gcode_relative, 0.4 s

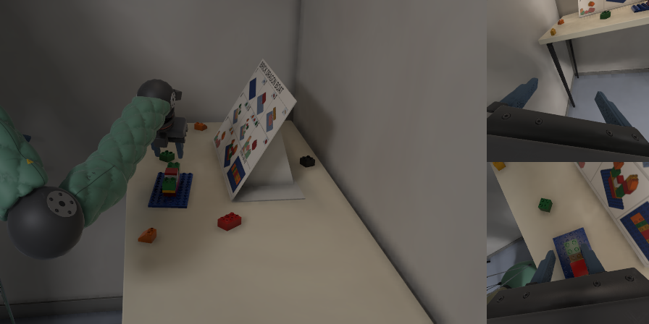R 644 -138 874, 28 43 -86, 84 -55 0, 50. L 327 241 771, 93 0 -37, -17 -88 -44, 110. Base. Camera 188 -1499 1471, 41 82 -40, 90 -43 3

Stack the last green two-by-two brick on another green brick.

T1 G91 G1 X13.3 Y81.3 Z-11.5 A-1.4 B0.9 C-15.3 S49.9
T2 G91 G1 X0.3 Y0.4 Z-0.3
